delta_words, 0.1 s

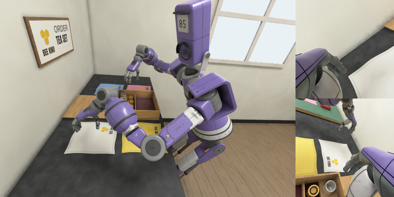R -67 375 915, 1 100 0, -57 0 -82, 73, tips 15 3 124, 21 91 126, 4 92 125, -12 91 122. L -254 492 532, 0 100 0, 100 0 7, 72, tips 15 -4 124, 21 -90 126, 4 -90 125, -12 -92 122. Base. Camera 648, 5 49 87, 100 -10 0

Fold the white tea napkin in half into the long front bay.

R left 29 down 11 near 31 cw 7 close 9t500503500i500497500m500496500r500497500 L left 1 down 14 away 1 tipaway 0 close 5t500495500i500501500m500502500r500504500 B500500500
